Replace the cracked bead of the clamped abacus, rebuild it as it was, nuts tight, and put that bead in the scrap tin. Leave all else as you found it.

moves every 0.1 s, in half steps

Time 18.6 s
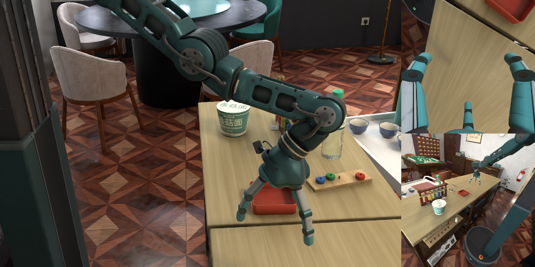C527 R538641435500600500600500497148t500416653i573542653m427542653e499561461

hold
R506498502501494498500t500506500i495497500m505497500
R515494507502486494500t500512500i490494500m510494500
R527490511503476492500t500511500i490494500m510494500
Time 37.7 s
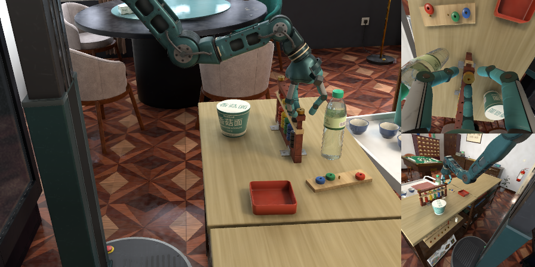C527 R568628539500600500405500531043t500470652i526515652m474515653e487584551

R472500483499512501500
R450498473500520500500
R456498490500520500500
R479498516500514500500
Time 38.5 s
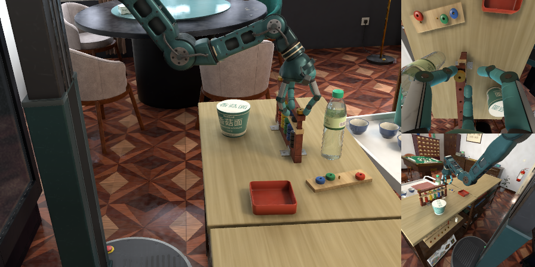C527 R564628540500600500410500544045t500467653i526515652m474515653e484586552

R502502538
R485500535t500505500
R466500523t500506499
R455500506t500508498
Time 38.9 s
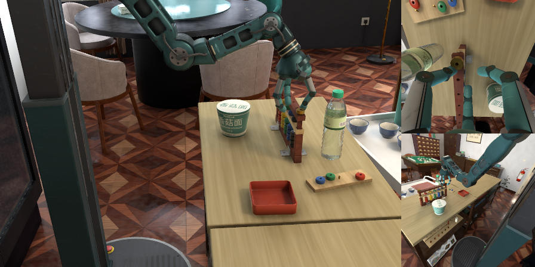C527 R561628547500600500410500543044t500468653i526515652m474515653e482587555

R459500479t500507498
R476500456
R506502455
R531502469t500498501
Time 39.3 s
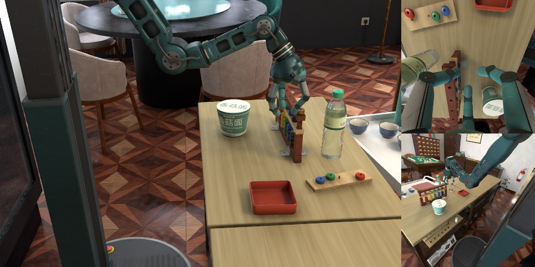C527 R558628539500600500410499544039t500476651i526515652m474515653e479589553

R544500496t500496501
R542500523t500493502
R526500545t500493502
R497502554t500499500
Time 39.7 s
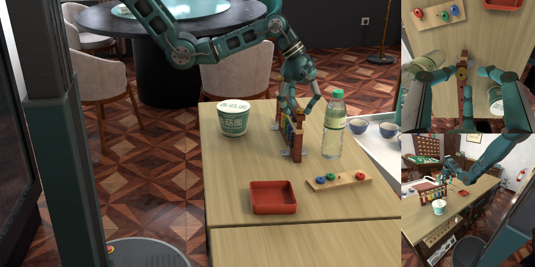C527 R564628543500600500410500544046t500465654i526515652m474515653e484586553

R469500540
R453500516t500505498
R456500482t500506498
R472500455t500505499
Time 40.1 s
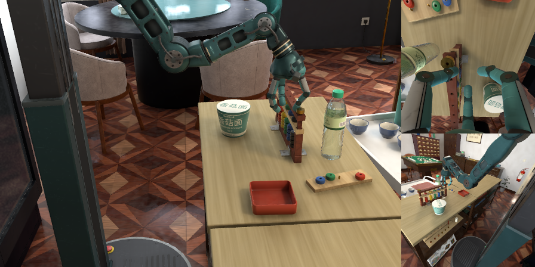C527 R557628545500600500410500543041t500472651i526515652m474515653e479589555

R503500446t500502500
R530502462t500498501
R545502494
R544502524t500495502
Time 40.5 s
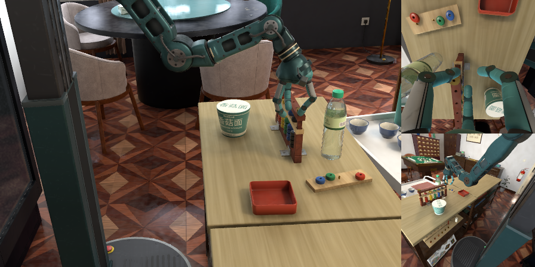C527 R562628538499600500410499544041t500472652i526515652m474515653e482587552

R524500547t500495502
R495502554t500499500
R468500538t500502499
R453500513t500505499
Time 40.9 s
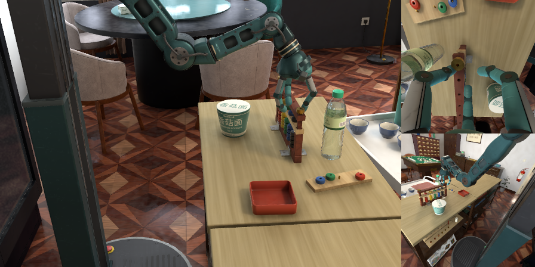C527 R561627547500600500410500543046t500465654i526515652m474515653e483587555

R456500479t500506498
R472502455t500506498
R501502451
R530502462t500497501
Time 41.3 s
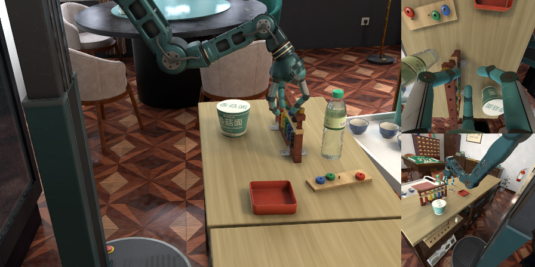C527 R557627540500600500410500543039t500476650i526515652m474515653e479589553

R545502491t500495502
R545502523t500493502
R524502547t500494502
R499502555
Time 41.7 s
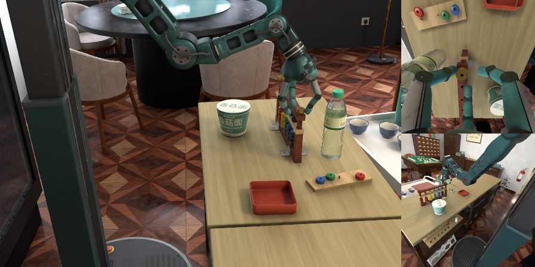C527 R565628543500600500410500544045t500466653i526515652m474515653e485586553

R496500550
R507500530t500504500
R520498477t500503500
R522500435
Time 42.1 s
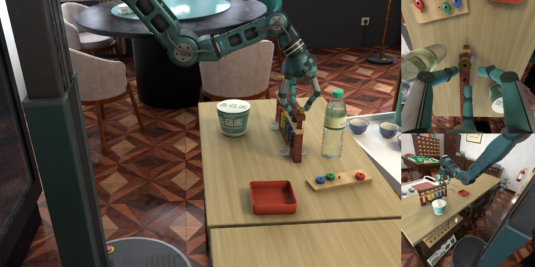C527 R566627544500600500410500543043t500470653i526515652m474515653e486585555

R515502442t500501499
R507500476
hold
hold
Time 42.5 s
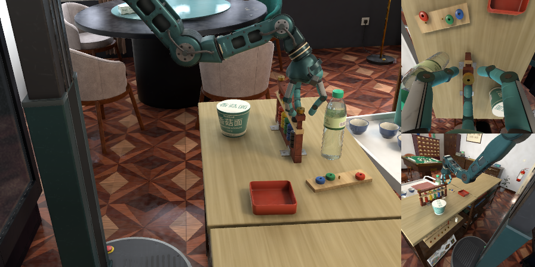C527 R568628539499600500410499543042t500470652i526515652m474515653e488584552

hold
hold
R472502486500512500500
R448500479500524500500
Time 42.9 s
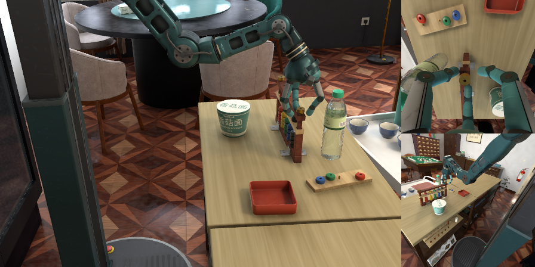C527 R564628538500600500412499548042t500470652i526515652m474515653e486585552

R453500496500528500500
R482498521500528500500
R511500528500530500500
R530502521499530501500
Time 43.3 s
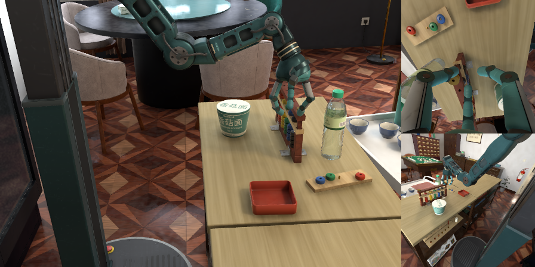C527 R561628540500600500425500566043t500470652i526515652m474515653e483587554

R535500521500528500500
R531500531500526500500
R519500535500528500500
R510500538500528500500
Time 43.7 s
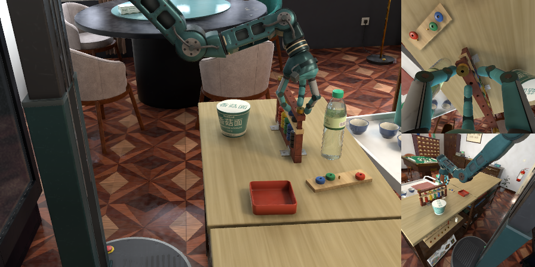C527 R567628546500600500440500580044t500467653i526515652m474515653e490582557

R518500530501528501500t500504499
R528500511501528501500t500505499
R511500469500518500500t500501500
R480502435
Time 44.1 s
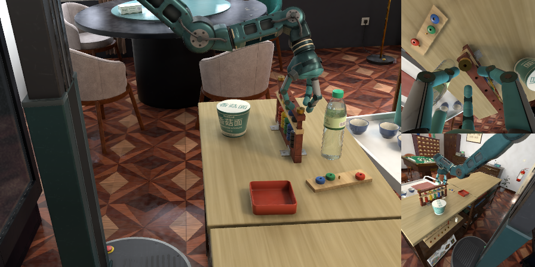C527 R570628544500600500453500588042t500471652i526515652m474515653e496576558

R449502449
R435498486t500499500
R456498516
R492498525
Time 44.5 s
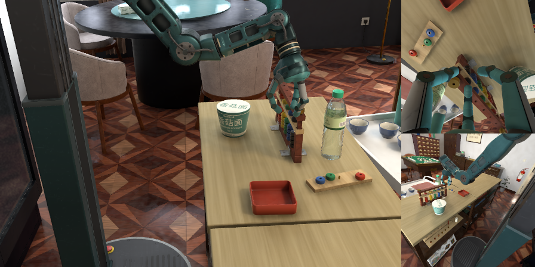C527 R560627541501600500453500588042t500470652i526515652m474515653e487584556

R521500516
R533502501
R537502506
R531502517
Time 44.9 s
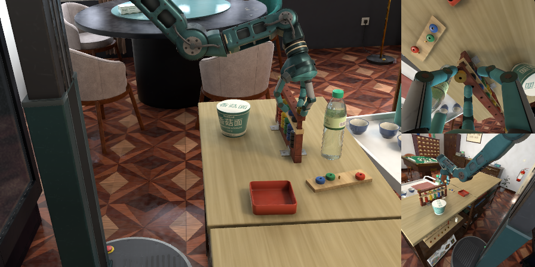C527 R566628542500600500453500588045t500467653i526515652m474515653e492581557

R518500530
R510500535t500504500
R516500530t500505499
R521500513t500506499
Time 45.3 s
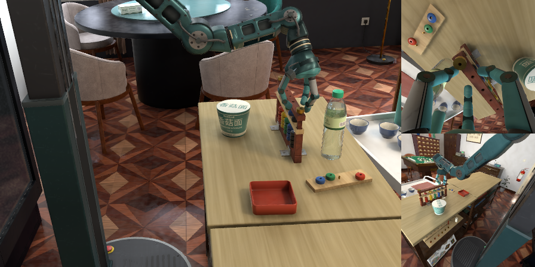C527 R570628549500600500452500588042t500471653i526515652m474515653e495578559

R506498469t500502500
R479500434t500499500
R448502448
R436500485
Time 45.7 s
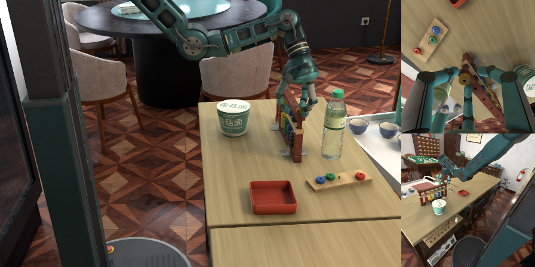C527 R564628539500600500453500588042t500471652i526515652m474515653e492580555

R458500517
R493500527
R521500516
R533502501
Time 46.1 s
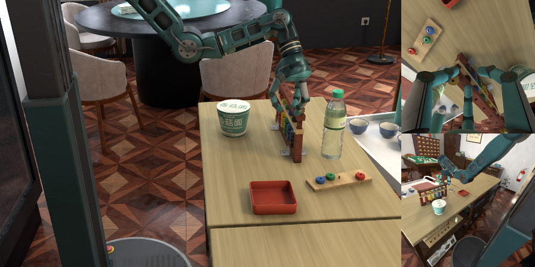C527 R562628542500600499453500588043t500469653i526515652m474515653e489583557

R535500504
R531500517
R520500531
R511500537t500504499
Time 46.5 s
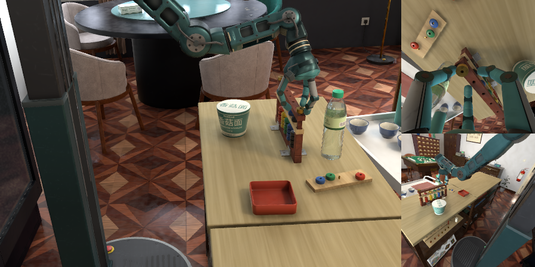C527 R568628546500600500453500588045t500466653i526515652m474515653e494579558

R516500530t500505499
R521500510t500505499
R507498467t500501500
R484498434t500499500
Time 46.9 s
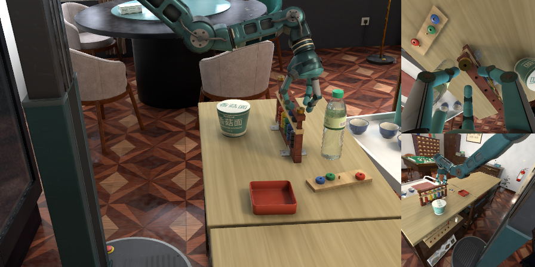C527 R570627544500600500453500588042t500472652i526515652m474515653e497576559

R479498445
R489498477
hold
hold
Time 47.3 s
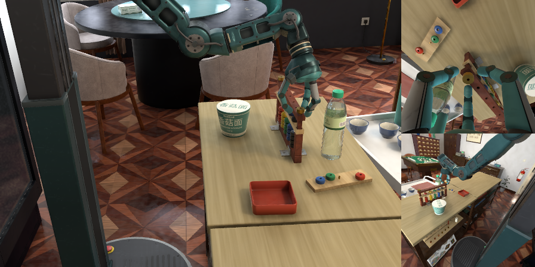C527 R568627539500600500453500588042t500470652i526515652m474515653e494579555

hold
hold
Rt500505500i496498501m505497500
Rt500511500i491495501m510494500
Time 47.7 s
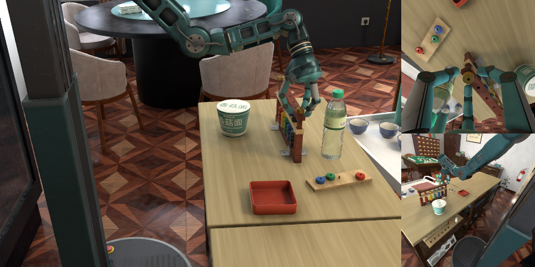C527 R568627539500600500453500588037t500473652i524514653m477513653e494579555

Rt500512500i490494500m511494500
Rt500501500i497498499m503498499
Rt500505498i493496497m507496497
Rt500505498i493496497m507496497
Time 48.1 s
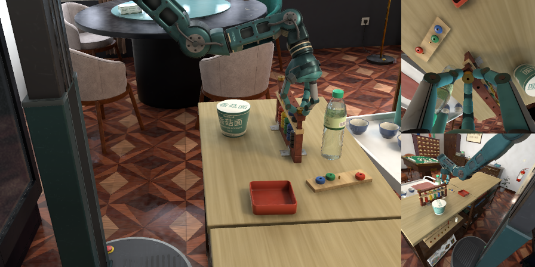C527 R568627539500600500453500588020t500481652i516509652m485509652e494579555

Ri495497498m506497498
hold
R500500500500480500500i495497498
R500500500500442500500
